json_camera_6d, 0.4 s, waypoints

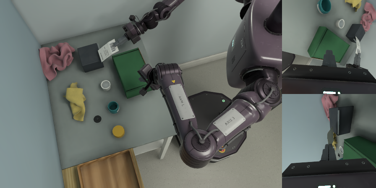R -125 -252 1216, -83 56 9, 30 30 91, 0. L 4 -70 1111, -39 2 92, -63 -73 -26, 0. Base. Camera 1953, -1 -41 -91
{"right": {"position": [-0.125, -0.252, 1.216], "rotation": [-0.478, -0.775, 0.414, 0.301, 0.298, 0.906], "gripper": 0.000}, "left": {"position": [0.004, -0.070, 1.111], "rotation": [-0.669, 0.681, -0.298, -0.631, -0.732, -0.257], "gripper": 0.000}, "base": [0.000, 0.000, 0.000]}

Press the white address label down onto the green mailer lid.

{"right": {"position": [0.003, -0.180, 1.185], "rotation": [-0.502, -0.771, 0.391, 0.204, 0.334, 0.920], "gripper": 0.000}, "left": {"position": [0.004, -0.070, 1.111], "rotation": [-0.669, 0.681, -0.297, -0.631, -0.732, -0.258], "gripper": 0.000}, "base": [0.000, 0.000, 0.000]}
